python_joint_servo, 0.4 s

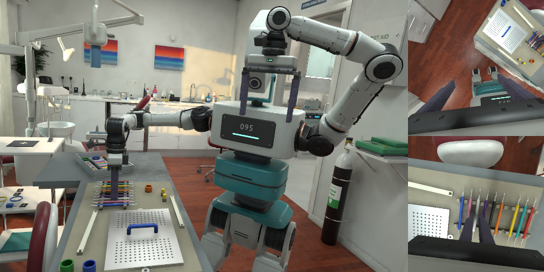R joints 57 75 -56 112 -97 95 79, 398 -385 37, 1 0 -100, -70 -71 0, 14. L joints 156 27 -103 95 -31 104 -112, 287 103 400, 0 0 -100, 0 -100 0, 128. Torso joints 368. Base. Camera 1075 347 497, -85 -48 -21, -50 86 9
right.servo_j([1.001, 1.306, -0.971, 1.950, -1.690, 1.662, 1.372])
right.gripper.move(0.014)
left.servo_j([2.718, 0.478, -1.803, 1.660, -0.536, 1.812, -1.950])
left.gripper.move(0.128)
torso.move(0.368)
base.move(0.000, 0.000, 0.000)

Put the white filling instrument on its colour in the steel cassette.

right.servo_j([0.984, 1.304, -0.980, 1.946, -1.704, 1.639, 1.370])
